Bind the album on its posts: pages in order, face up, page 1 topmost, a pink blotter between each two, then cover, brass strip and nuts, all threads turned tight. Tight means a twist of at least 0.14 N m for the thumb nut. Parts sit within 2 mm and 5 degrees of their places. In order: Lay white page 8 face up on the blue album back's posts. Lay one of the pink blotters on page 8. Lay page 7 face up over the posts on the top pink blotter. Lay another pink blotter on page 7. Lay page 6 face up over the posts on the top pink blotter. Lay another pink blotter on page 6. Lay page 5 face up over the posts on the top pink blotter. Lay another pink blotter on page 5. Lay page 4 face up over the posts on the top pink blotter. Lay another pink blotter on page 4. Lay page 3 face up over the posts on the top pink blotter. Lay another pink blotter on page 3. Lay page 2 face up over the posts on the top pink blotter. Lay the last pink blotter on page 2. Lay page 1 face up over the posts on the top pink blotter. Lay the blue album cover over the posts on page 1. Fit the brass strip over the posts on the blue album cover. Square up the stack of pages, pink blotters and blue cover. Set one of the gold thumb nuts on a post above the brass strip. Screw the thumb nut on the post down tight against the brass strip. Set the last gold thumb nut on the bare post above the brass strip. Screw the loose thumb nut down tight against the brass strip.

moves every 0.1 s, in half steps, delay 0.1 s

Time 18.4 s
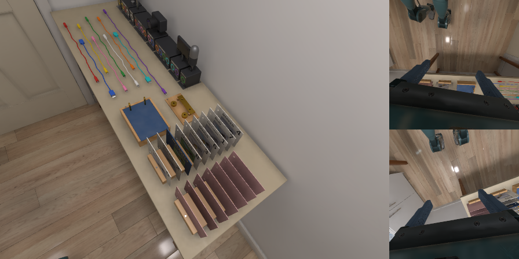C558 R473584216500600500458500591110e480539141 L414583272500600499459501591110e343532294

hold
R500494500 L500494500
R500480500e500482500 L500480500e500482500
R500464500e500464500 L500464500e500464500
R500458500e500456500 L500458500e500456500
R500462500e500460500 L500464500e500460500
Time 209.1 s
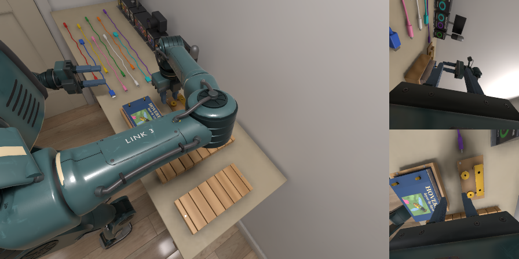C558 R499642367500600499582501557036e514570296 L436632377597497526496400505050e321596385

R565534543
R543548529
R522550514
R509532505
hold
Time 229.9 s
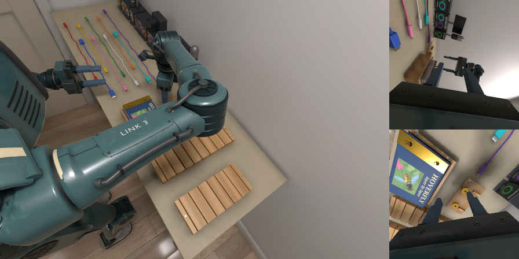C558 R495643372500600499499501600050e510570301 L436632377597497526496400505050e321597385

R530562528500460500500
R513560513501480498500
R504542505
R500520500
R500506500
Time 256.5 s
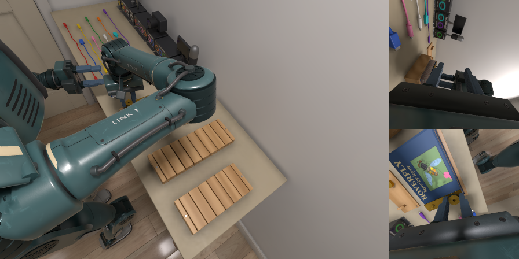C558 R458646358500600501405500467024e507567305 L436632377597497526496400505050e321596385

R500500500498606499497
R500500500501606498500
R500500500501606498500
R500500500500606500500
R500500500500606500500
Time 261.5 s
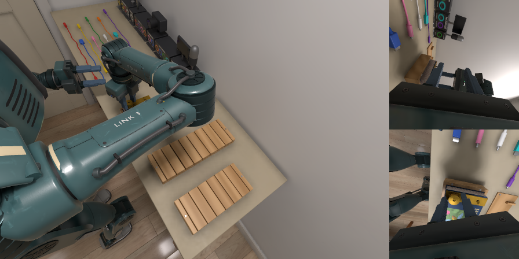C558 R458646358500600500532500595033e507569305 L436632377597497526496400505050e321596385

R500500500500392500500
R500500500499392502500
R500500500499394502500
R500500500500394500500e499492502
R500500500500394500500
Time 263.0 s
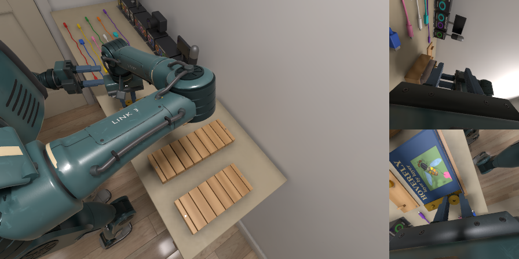C558 R458646358500600500406500467024e507567305 L436632377597497526496400505050e321596385

R500500500500606500497
R500500500501606498500
R500500500501606498500
R500500500500606500500
R500500500500608500500
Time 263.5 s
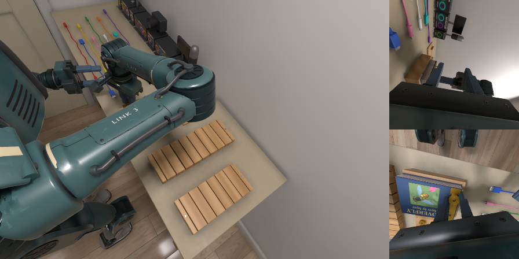C558 R458646358500600501420500559024e507566305 L436632377597497526496400505050e321596385

R500500500500608500500
R500500500501606498500
R500500500501608498500
R500500500500606500500
R500500500500606500500
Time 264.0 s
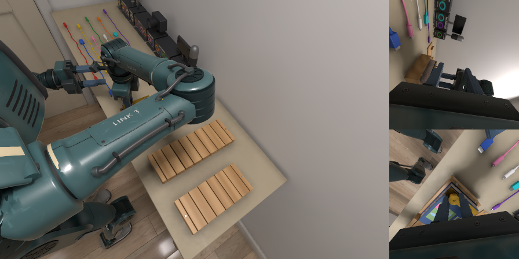C558 R458646358501600500508500600024e507568305 L436632377597497526496400505050e321596385

R500500500500608500500
R500500500500608500500
R500500500501606498500e500498500
R500500500500464500500
hold
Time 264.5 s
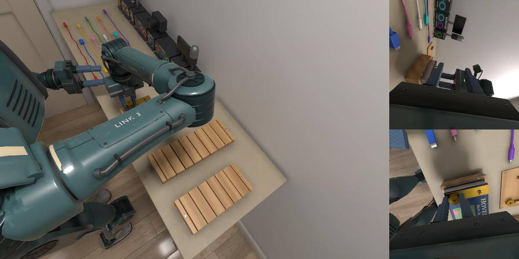C558 R458646358500600500589500546026e507569305 L436632377597497526496400505050e321596385

hold
R500500500500492500500
hold
R500500500500504500492
R500500500500516500500
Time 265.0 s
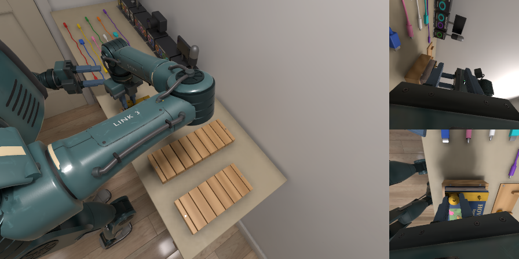C558 R458646358500600500567500574024e507569305 L436632377597497526496400505050e321596385

R500500500500520500500
R500500500500512500500
hold
R500500500500502500504
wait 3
R500500500500524500500
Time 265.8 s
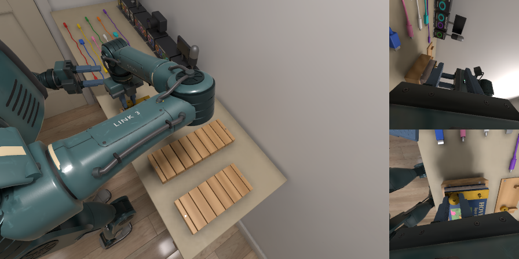C558 R458646358500600500574500567023e507569305 L436632377597497526496400505050e321596385

R500500500500542500500
R501500498500532500500
hold
hold
R499500497498502499510
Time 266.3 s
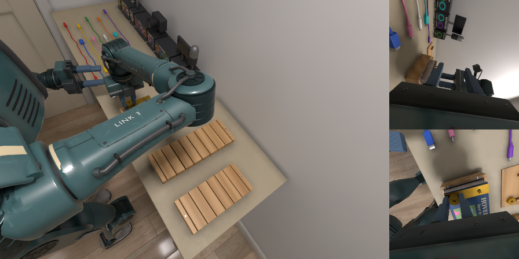C558 R458646358500600500586500551024e507569305 L436632377597497526496400505050e321596385

hold
R500500500500502500500
hold
R503496499500498500510
R513480501500490500500
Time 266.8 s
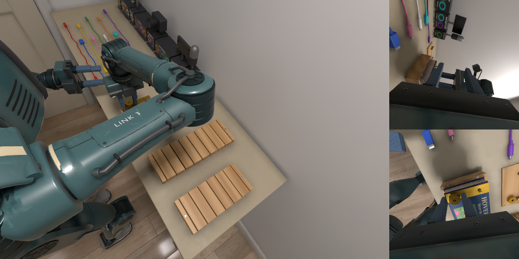C558 R458646358500600500587500550034e507569305 L436632377597497526496400505050e321596385

R531468503500480500500
R559476503500460500500
R581492505499444502500
R595500507499436502500
R599502507500430500500
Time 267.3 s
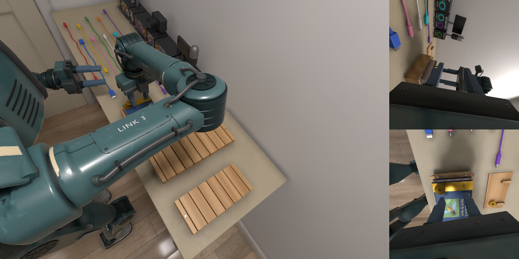C558 R471641359500600499569500573044e512566299 L436632377597497526496400505050e321596385

R602502506500428500500
R602502506500428500500
R599504507500430500500
R595512507500434500500
R574538506500446500500
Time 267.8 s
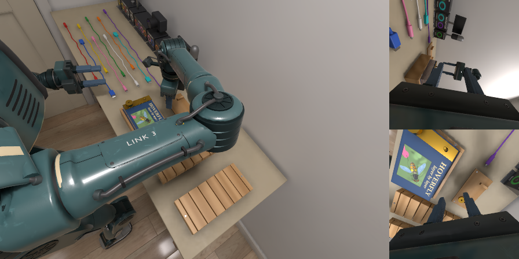C558 R498642361500600500509500600044e517567291 L436632377597497526496400505050e321596385

R550562503500462500500
R525562501500480500500
R507546500
R500524500
hold
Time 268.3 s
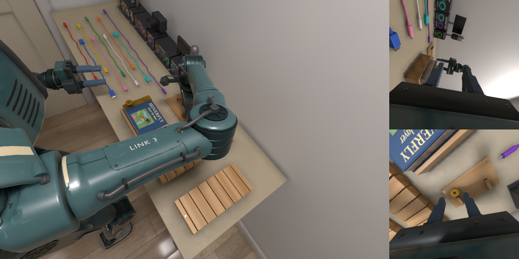C558 R511655362500600500480500598044e516575291 L436632377597497526496400505050e321596385

hold
hold
R500506500500496500500
R500516500500492500500
R500530500500488500500
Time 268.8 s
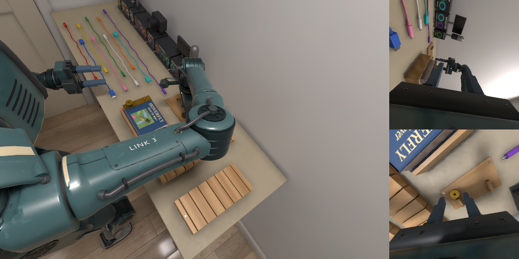C558 R510657362500600500478500597044e516576291 L436632377597497526496400505050e321596385

R502536501500484500500
R500532500500486500500
R499520502500492500500
R499510502500496500500
hold
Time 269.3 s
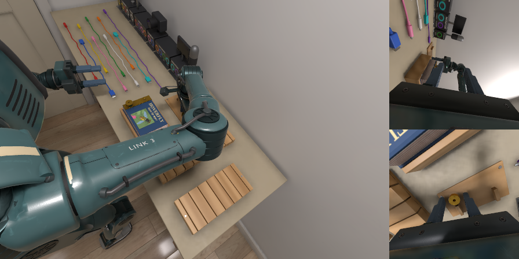C558 R511664363500600500468500595044e514580293 L436632377597497526496400505050e321596385

hold
R500500500500500500460
R500500500500500500460
R500500500500500500460
hold
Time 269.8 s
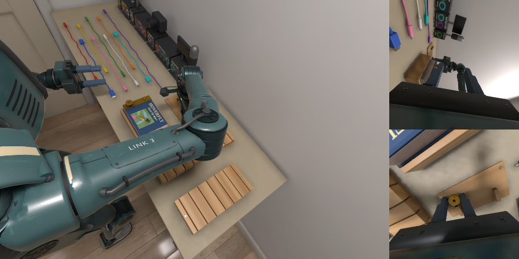C558 R511664363500600500467500594027e514581293 L436632377597497526496400505050e321596385

hold
hold
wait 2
R500488500
R500472500
R500450500
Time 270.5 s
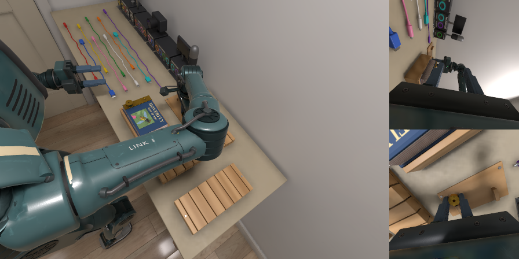C558 R511662363500600500467500594024e514580293 L436632377597497526496400505050e321596385

R499432502
R493424503500498500500
R480428506500494500500
R457446513500490500500
R437470518500486500500
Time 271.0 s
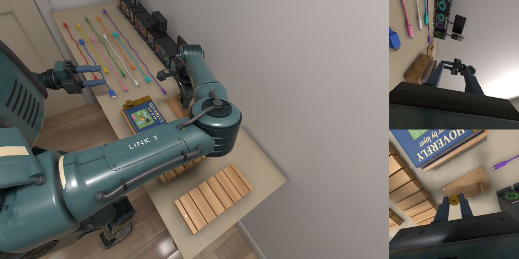C558 R507644364500600500464500593024e517571291 L436632377597497526496400505050e321596385

R421490522500482500500
R414498525500480500500
R417502524500480500500
R426502520500482500500
R447502514501486503500
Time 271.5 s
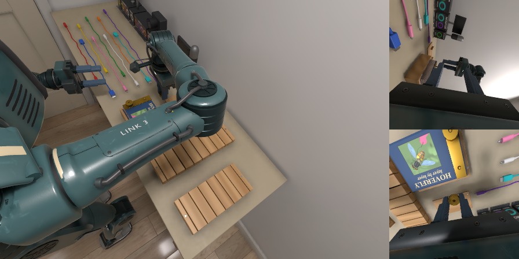C558 R486642369501600500448500586024e511569299 L436632377597497526496400505050e321596385

R467502508501492503500
R485500505
R494500501500498500500
hold
hold
